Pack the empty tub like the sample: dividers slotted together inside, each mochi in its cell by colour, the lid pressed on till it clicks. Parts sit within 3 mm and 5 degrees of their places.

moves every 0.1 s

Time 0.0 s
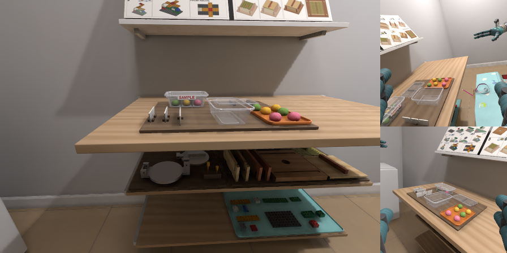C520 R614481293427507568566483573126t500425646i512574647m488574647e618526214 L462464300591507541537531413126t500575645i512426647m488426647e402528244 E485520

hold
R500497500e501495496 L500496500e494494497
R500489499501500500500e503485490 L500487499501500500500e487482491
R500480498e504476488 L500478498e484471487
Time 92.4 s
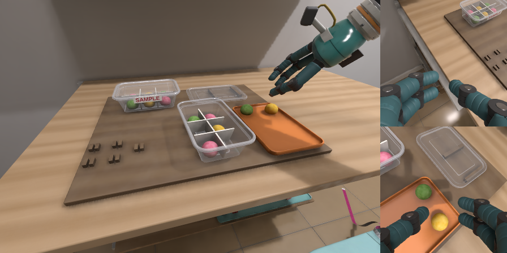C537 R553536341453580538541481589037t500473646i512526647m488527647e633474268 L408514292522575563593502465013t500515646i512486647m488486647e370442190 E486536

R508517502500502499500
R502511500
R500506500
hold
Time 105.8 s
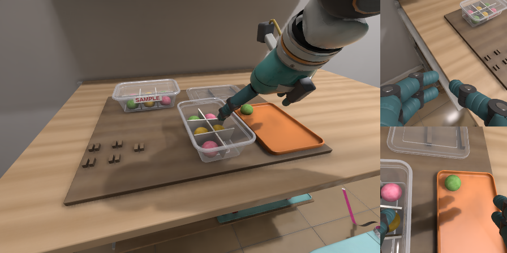C537 R534540324501581558595481524125t500428645i512571646m488570647e606509281 L408513292522575563593502465013t500515646i512486647m488486647e370442190 E486536

R500507501500500500500
R500504502
R499501503
R499500502
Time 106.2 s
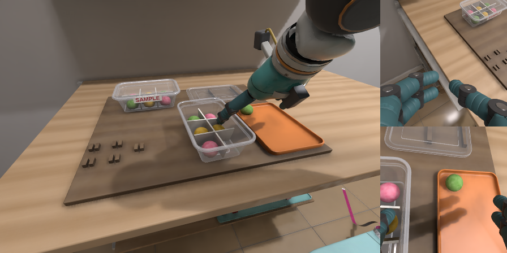C537 R534542325501581558595481524125t500428645i512571646m488570647e606510281 L408513292522575563593502465013t500515646i512486647m488486647e370442190 E486536

R500499501
R500492501
R500485501
R500484500e498492507
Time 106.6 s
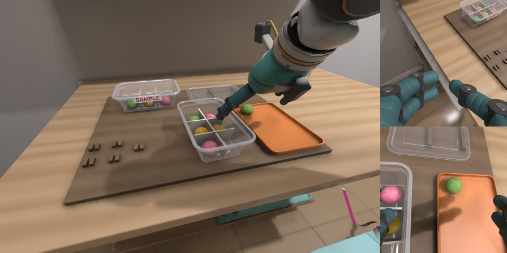C537 R534538325501581558595482524125t500428645i512571646m488570647e605509282 L408513292522575563593502465013t500515646i512486647m488486647e370442190 E486536

R500488500e499493506
R500494500
hold
hold
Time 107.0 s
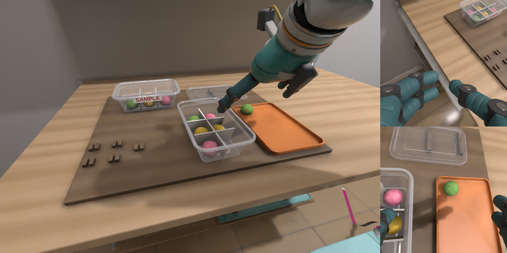C537 R534535325501581558595481524125t500428645i512571646m488570647e605507283 L408513292522575563593502465013t500515646i512486647m488486647e370442190 E486536

hold
R500493501500499500500t500509500i500491500m500491500
R500487501500498500500t500512500i500487500m500488500
R501488502500496500500t500511500i500488500m500488500
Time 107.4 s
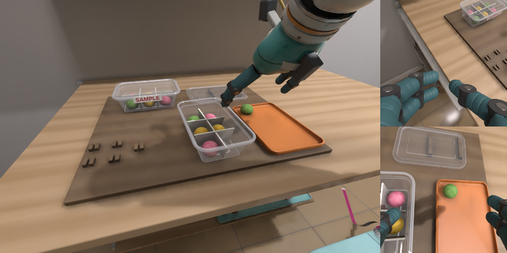C537 R534532325500581558595481527106t500438646i512561647m488561647e605506284 L408513292522575563593502465013t500515646i512486647m488486647e370442190 E486536

R501493504500494500500t500508500i500488500m500489500
R501496505500493500500t500506500i500488500m500488500
R502499505500493500500t500505500i500488500m500488500
R502500505500492500500t500505500i500488500m500488500
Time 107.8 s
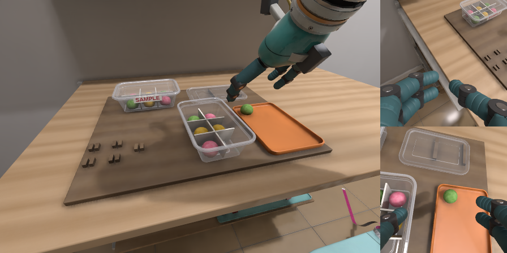C537 R534530328494581558591481537085t500445646i512547647m488548647e609503283 L408513292522575563593502465013t500515646i512486647m488486647e370442190 E486536

R502500505500492500500t500507500i500488500m500488500
R502500506501492500500t500508500i500488500m500488500
R502500506500491500500t500509500i500488500m500488500
R502500505500491500500t500509500i500488500m500488500e512489496
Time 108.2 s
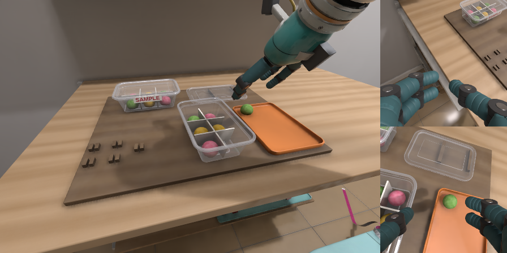C537 R535530330486581557586481548063t500454646i512534647m488534647e614500281 L408513292522575563593502465013t500515646i512486647m488486647e370442190 E486536

R501500505500492500500t500509500i500495500m500495500
R501500505500492500500t500510500i500495500m500495500
R502500506500491501500t500512500i500497500m500496500
R502500505500491501500t500512500
